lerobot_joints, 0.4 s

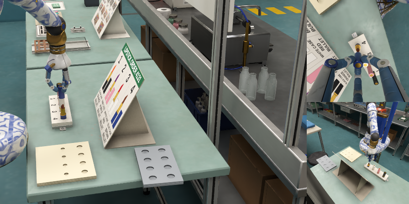R joints 1 19 43 119 -17 48 -71, 365 225 156, 0 1 -100, -54 84 0, 17, tips 0 -16 146, 14 9 146, -15 9 146. Torso joints 587. Base. Camera 325 -1473 883, 21 88 -43, 97 -23 0
{"j1.pos": 0.7, "j2.pos": 18.6, "j3.pos": 42.5, "j4.pos": 119.3, "j5.pos": -16.6, "j6.pos": 47.8, "j7.pos": -70.9, "grip.pos": 12, "thumb_x.pos": 0.0, "thumb_y.pos": -15.8, "thumb_z.pos": 145.6, "index_x.pos": 14.2, "index_y.pos": 9.0, "index_z.pos": 146.0, "middle_x.pos": -15.2, "middle_y.pos": 8.8, "middle_z.pos": 145.8, "t1.pos": 587.2, "forward.pos": 0.0, "left.pos": 0.0, "turn_left.pos": 0.0}

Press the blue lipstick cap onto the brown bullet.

{"j1.pos": 0.6, "j2.pos": 19.2, "j3.pos": 42.1, "j4.pos": 119.9, "j5.pos": -17.1, "j6.pos": 46.6, "j7.pos": -70.6, "grip.pos": 2, "thumb_x.pos": 0.0, "thumb_y.pos": -1.4, "thumb_z.pos": 138.1, "index_x.pos": -5.2, "index_y.pos": -3.1, "index_z.pos": 133.6, "middle_x.pos": 6.5, "middle_y.pos": -0.6, "middle_z.pos": 132.9, "t1.pos": 587.2, "forward.pos": 0.0, "left.pos": 0.0, "turn_left.pos": 0.0}
